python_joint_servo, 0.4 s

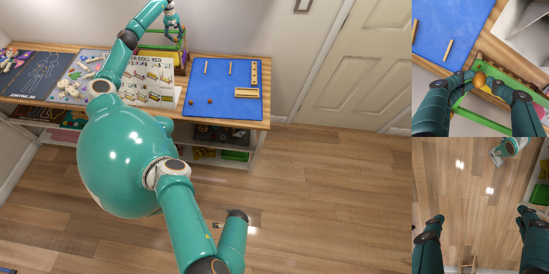R joints 65 134 -113 144 69 -36 -22, 112 -456 64, 1 1 -100, 64 77 1, 126, tips 0 -75 146, 12 74 147, -12 74 147. L joints 85 62 -41 44 -108 108 155, 574 484 268, 1 -1 -100, -93 37 -1, 17, tips 0 17 145, 12 -16 146, -12 -17 146. Torso joints 472. Base. Camera -9 -498 1024, 30 41 -86, 74 -67 -5
right.servo_j([1.130, 2.341, -1.968, 2.510, 1.210, -0.632, -0.386])
right.gripper.move(0.126)
right.move_thumb(0.000, -0.075, 0.146)
right.move_index(0.012, 0.074, 0.147)
right.move_middle(-0.012, 0.074, 0.147)
left.servo_j([1.484, 1.089, -0.710, 0.766, -1.890, 1.883, 2.712])
left.gripper.move(0.017)
left.move_thumb(0.000, 0.017, 0.145)
left.move_index(0.012, -0.016, 0.146)
left.move_middle(-0.012, -0.017, 0.146)
torso.move(0.472)
base.move(0.000, 0.000, 0.000)

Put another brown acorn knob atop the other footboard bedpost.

left.servo_j([1.438, 1.105, -0.689, 0.880, -1.861, 1.893, 2.797])
left.gripper.move(0.002)
left.move_thumb(0.000, -0.003, 0.136)
left.move_index(0.012, -0.002, 0.140)
left.move_middle(-0.012, 0.000, 0.140)
